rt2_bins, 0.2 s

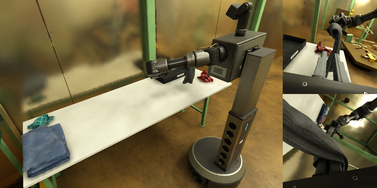R 482 -26 321, 2 100 -8, -64 7 76, 4. L 499 172 309, 1 -100 -9, -100 -1 0, 14. Base. Camera -567 1183 964, 72 -43 -54, -55 -83 -7

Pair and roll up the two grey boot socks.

0 127 129 123 128 155 126 254 127 128 123 128 128 128 222 128 128 128
